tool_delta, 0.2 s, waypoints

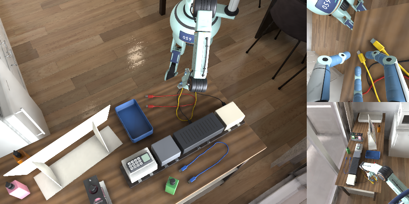R 183 1144 825, -8 76 64, 9 65 -75, 44, tips 0 -30 146, 26 15 146, -26 15 146. Base. Camera 1190, 0 86 51, 100 0 0

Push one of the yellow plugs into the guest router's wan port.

R499502506500500500499t500500500i500500500m500500500 B500500500
